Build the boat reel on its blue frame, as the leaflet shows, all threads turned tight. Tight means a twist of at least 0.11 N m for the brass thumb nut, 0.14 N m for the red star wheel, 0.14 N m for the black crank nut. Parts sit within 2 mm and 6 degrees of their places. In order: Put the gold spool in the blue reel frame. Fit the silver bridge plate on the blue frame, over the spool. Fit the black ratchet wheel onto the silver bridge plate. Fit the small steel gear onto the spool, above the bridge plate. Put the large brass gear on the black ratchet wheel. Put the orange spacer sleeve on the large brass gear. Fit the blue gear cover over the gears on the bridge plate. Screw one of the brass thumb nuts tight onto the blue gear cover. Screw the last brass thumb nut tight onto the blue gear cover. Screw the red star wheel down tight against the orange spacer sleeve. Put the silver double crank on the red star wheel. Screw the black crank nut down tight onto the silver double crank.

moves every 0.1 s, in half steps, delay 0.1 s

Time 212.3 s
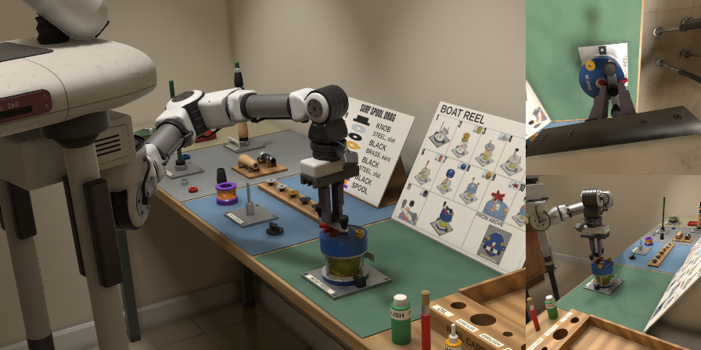C519 R524656630500600499409499459018e455612686

R500504500498612501500
R500504500499612503500e500496500
R500504500499612503500
R500504500500612500500
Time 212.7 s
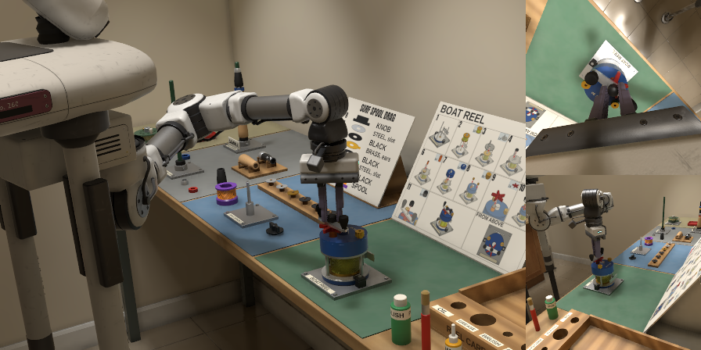C519 R524656630499600499406500534018e455611686

R501504502500612500500e502504499
R500504500498610501500e497484497
R500504500500610500500
R500504500501610502500
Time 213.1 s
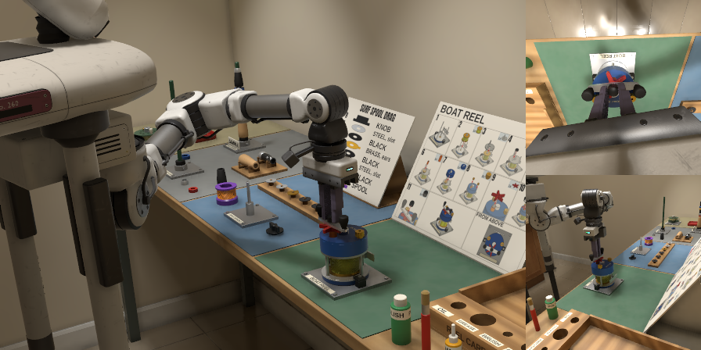C519 R524656630499600499446500584018e455611686

R500504500499612503500e504500499
R500504500498612501500
R500504500500604500500
R500504500500570500500
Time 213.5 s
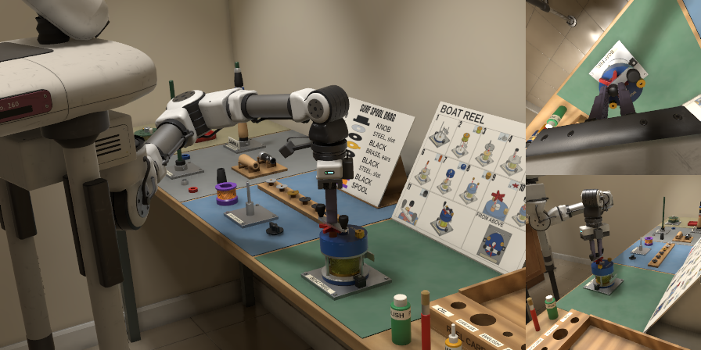C519 R524656630499600500519501598018e455611686

hold
hold
hold
R500504500498500501510
R500504500500500500506
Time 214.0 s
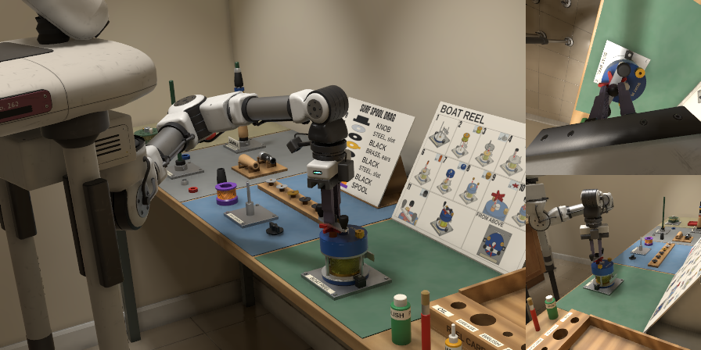C519 R524656630499600500548500588018e455614686

hold
hold
hold
R500498500
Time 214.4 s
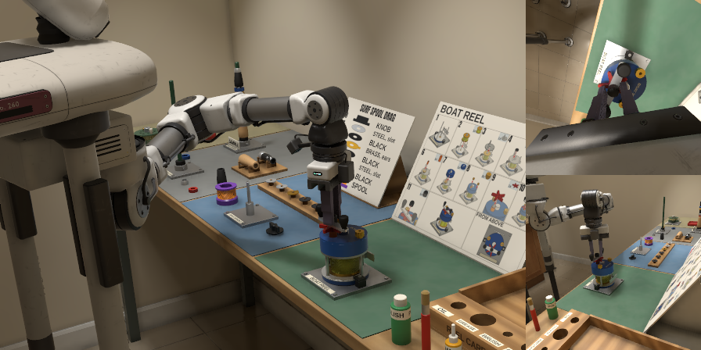C519 R524657630499600500548500588024e455614686

R500498500500476500500
R500500500500432500500e493476498
R500500500500396500500
R501500502500382500500
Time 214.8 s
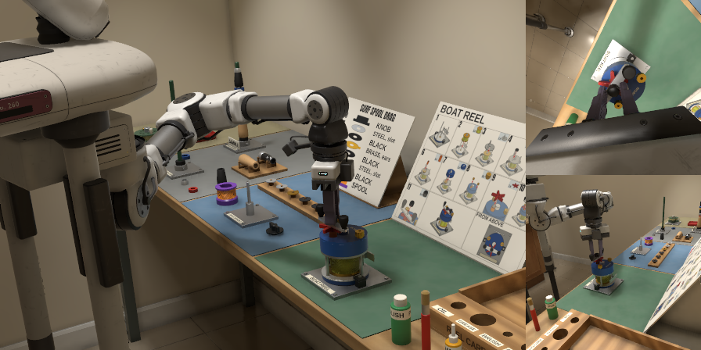C519 R524657630499600500521500598024e455612686

R501498502500380500500
R500500500500380500500
R500498500502380499500
R500500500502380499500e490454489
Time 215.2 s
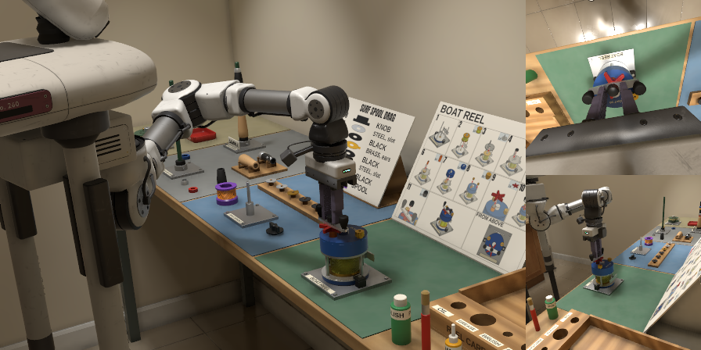C519 R524656630499600499443500582024e453605685

R500500500502380499500
R500500500500380500500e494480496
R500498500500380500500e497494499
R500500500500380500500e500510504
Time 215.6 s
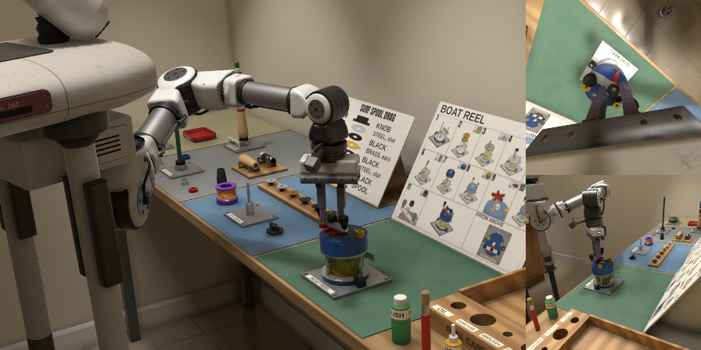C519 R524656630499600499401499513024e452597683

R500500500502380499500e499504503
R499500498502380499500e499502503
R500500500502378499500e500500500
R500500500502378499500e497494499
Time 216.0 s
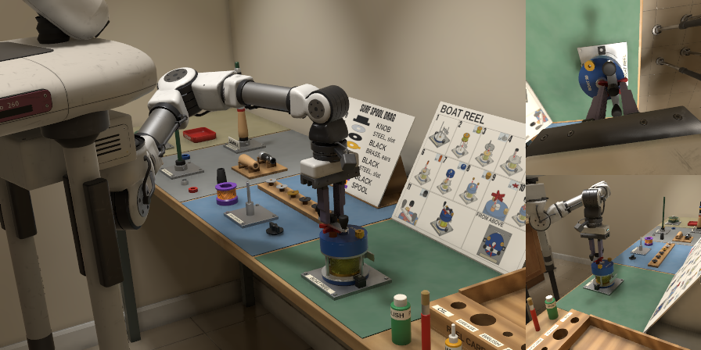C519 R524656630499600499430499429024e452598683

R500500500502380499500e499506503
R500500500502380499500
R500500500499380498500e499506503
R501498502502380499500e498498501
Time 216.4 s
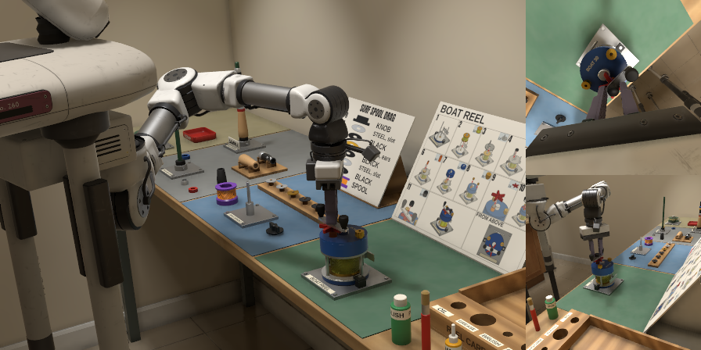C519 R524656630499600500505500400024e451597683

R500500500500380500500e501504502
R500500500502380499500e500500500
R500500500502380499500
R500500500502380499500e500502500
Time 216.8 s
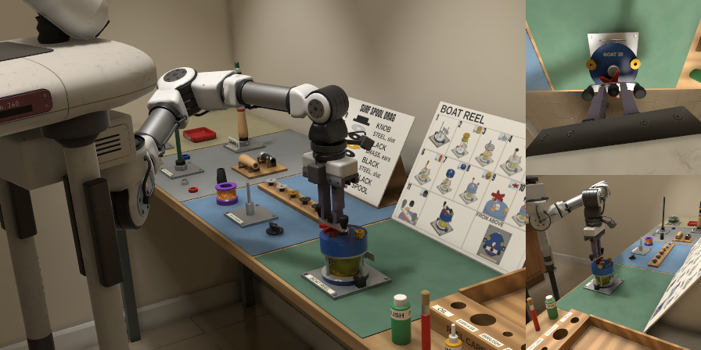C519 R524656630499600499570500428024e451598683

R500500500500380500500
R499500498500380500500e501510504
R500498500502378499500e500498500
R500500500502380499500
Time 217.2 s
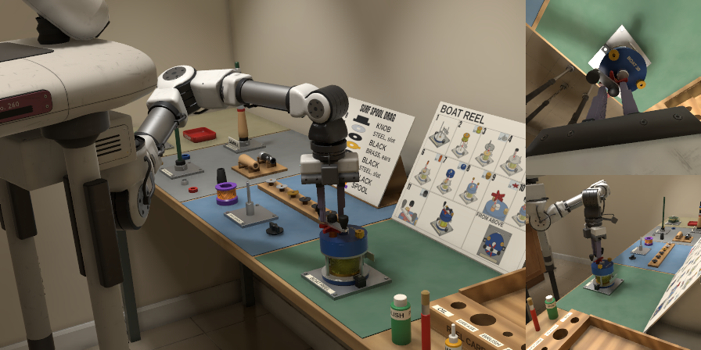C519 R524656630499600499599501513024e451598683

R501500502502404499500
R498498501500448500500
R500500500
hold
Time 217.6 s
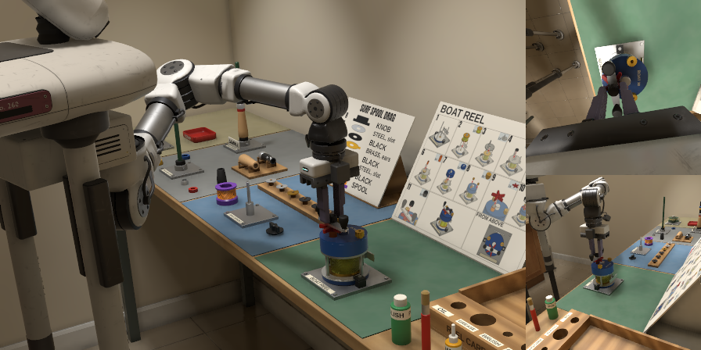C519 R524656630499600500584501554024e450593682

R500500500500500500476
hold
hold
hold
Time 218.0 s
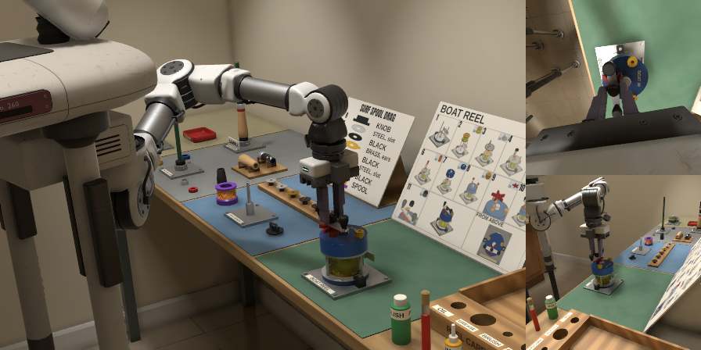C519 R524656630499600500584501554024e450593682

hold
hold
R500502500500526500500
R500502500500570500500e508530510
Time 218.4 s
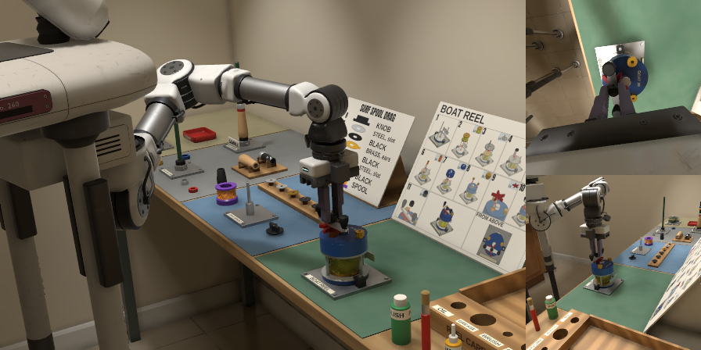C519 R524656630499600500585501553018e450593682

R500502500498604501500
R499502498498618501500
R499502498498620501500e510546511
R499502498498622501500
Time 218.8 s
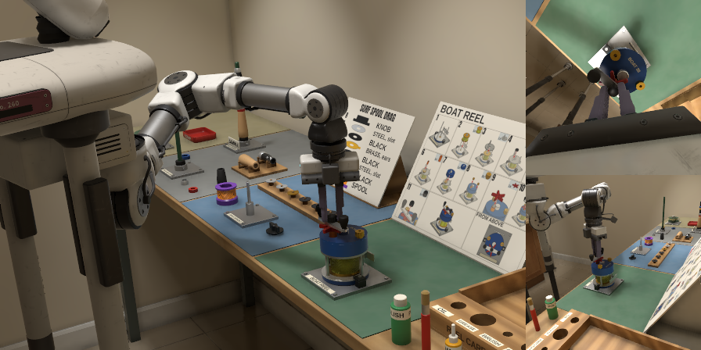C519 R524656630500600500599500487018e452600684

R499502498498622501500
R497502499499622503500
R497502499499622503500e512538504
R497502499499622503500
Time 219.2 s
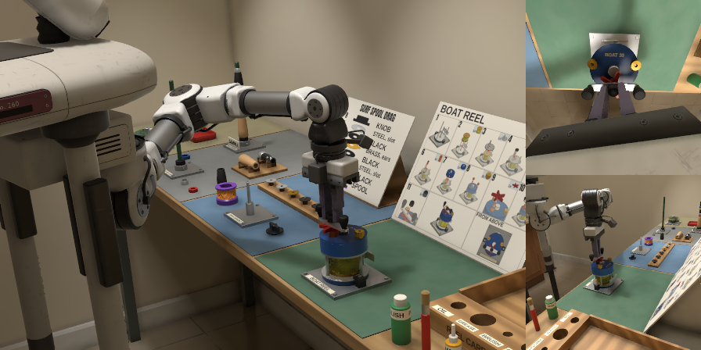C519 R524656630500600499558500418018e454607686

R497502499498622501500e501510502
R497502499498622501500
R497502499498620501500
R496502501499620503500e496498501
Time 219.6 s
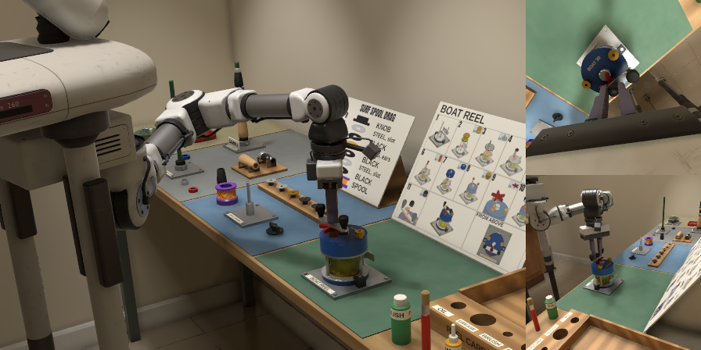C519 R524656630500600499479499402018e455611686

R496502501499622503500
R496502501501622502500e500500500
R498502501499622503500e498494501
R498502501499620503500
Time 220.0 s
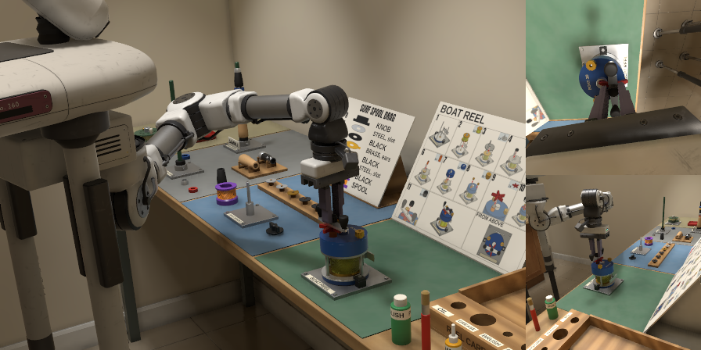C519 R524656630500600499409499458018e455611686

R499502503499620503500
R499502503500622500500e497494499
R499502503500622500500
R499502503500620500500
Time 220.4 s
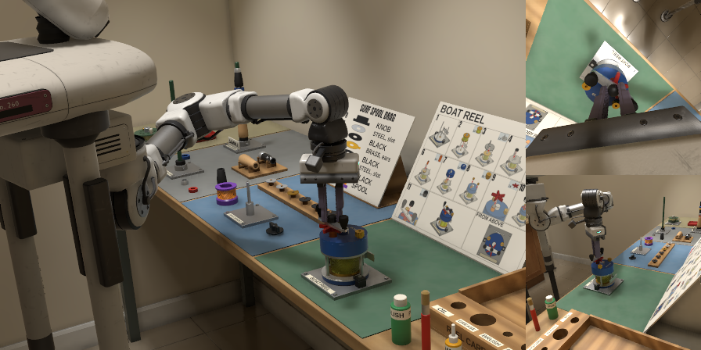C519 R524656630500600499404500529018e455612686

R499502503501620502500e500498500
R501502502501620502500
R501502502500622500500e502502499
R501502502498620501500e497492499
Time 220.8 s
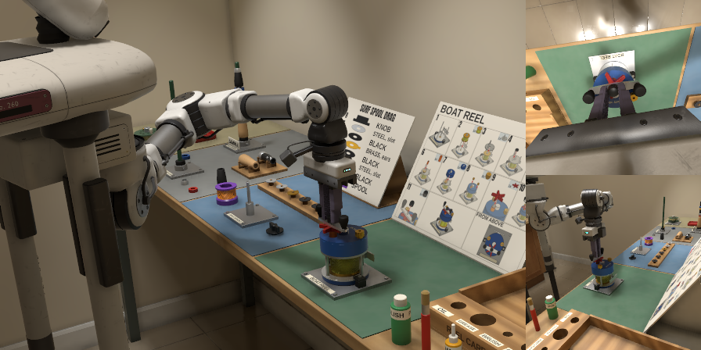C519 R524656630499600500456500590018e455611686

R501502502498620501500
R501502502500620500500
R502502499500596500500
R502502499500552500500
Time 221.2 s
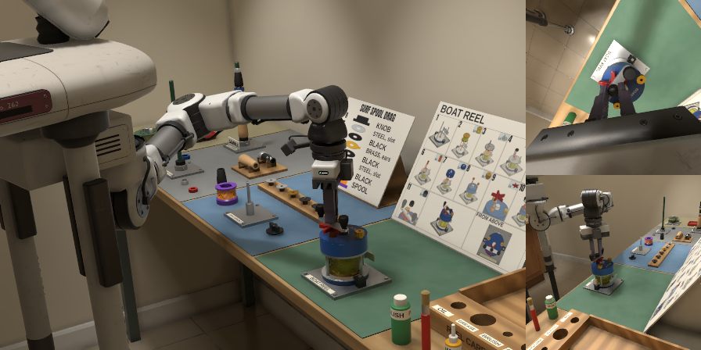C519 R524656630499600500541500591018e455614686

hold
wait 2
R502502499500500500510
R502502499500500500506
hold
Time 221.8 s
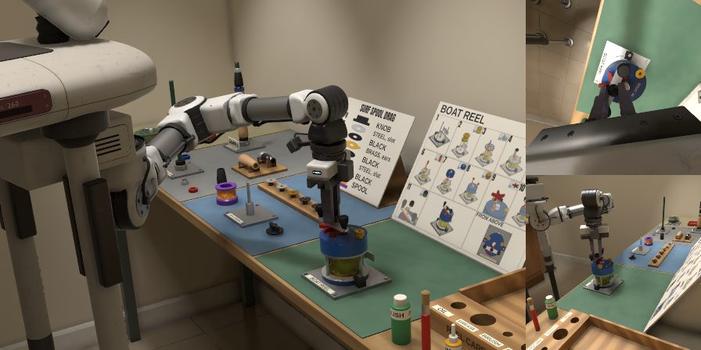C519 R524656630499600500548500588018e455614686

hold
R500500500
hold
R500500500500476500500
R500500500500432500500
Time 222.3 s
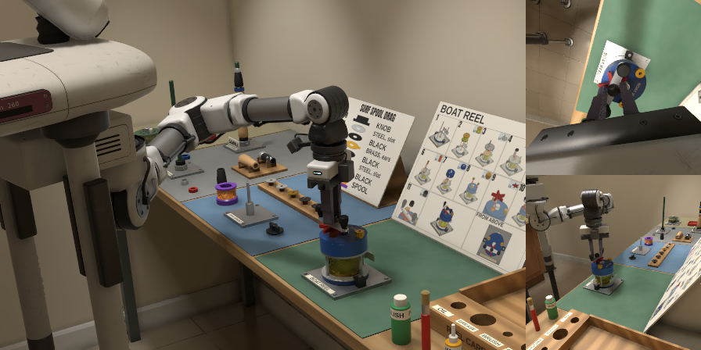C519 R524656630499600500548500588024e456614686

R500500500500396500500
R498498501500382500500
R500500500502380499500e488460496
R500500500502380499500
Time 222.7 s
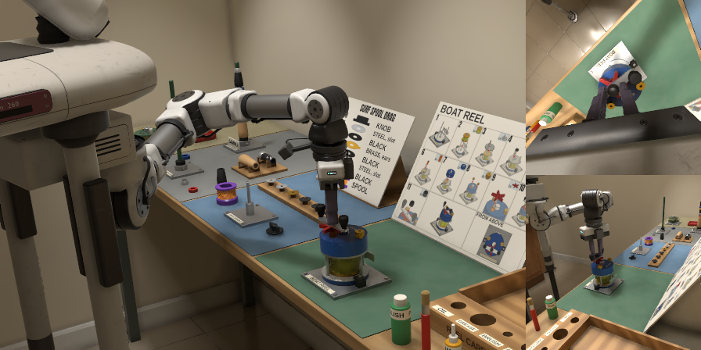C519 R524656630499600499480500598024e454608686

R500500500500380500500
R500498500500380500500
R500500500500380500500
R500500500502382499500
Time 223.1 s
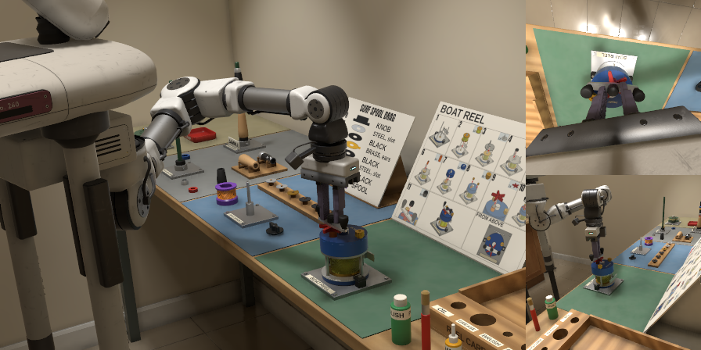C519 R524656630499600499421499561024e452602684

R500500500502382499500e495484498
R498500501502380499500
R500500500499380498500e499506503
R500500500502380499500e498502501
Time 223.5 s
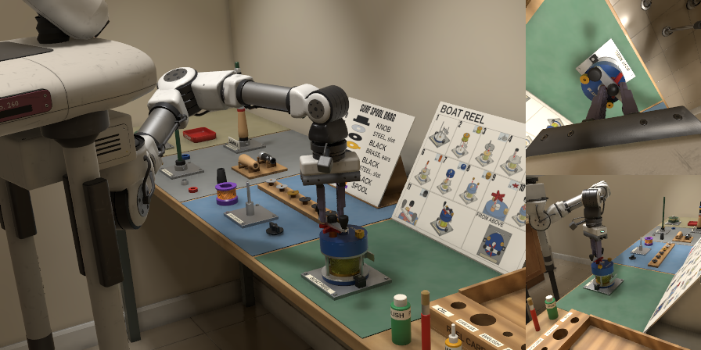C519 R524656630499600500404499473024e451597683

R500500500500380500500e501514504
R500500500502380499500e500502500
R500498500502382499500e497502503
R500500500502382499500e501504502
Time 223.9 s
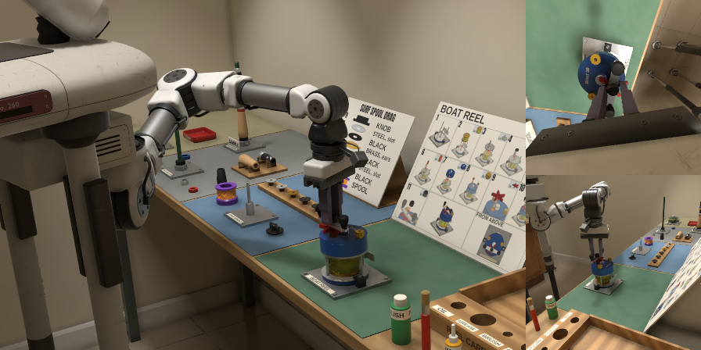C519 R524656630499600499454499411024e451598683

R500500500500380500500
R500502500500380500500e498500501
R501500502502380499500e497494499
R500500500502380499500e501510504
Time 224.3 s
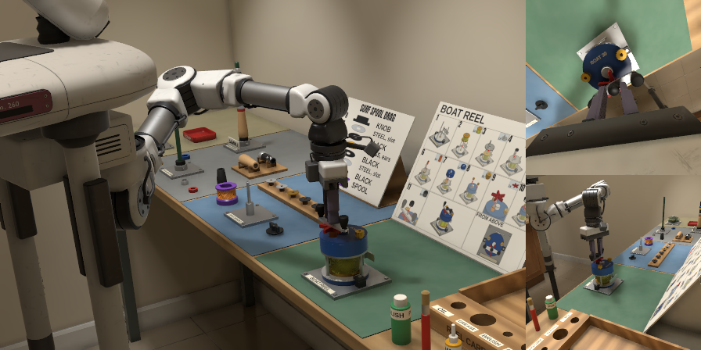C519 R524656630499600499533499406024e451598683

R500500500502380499500e500498500
R500500500502380499500e500500500
R500500500502380499500e500500500
R500500500500380500500
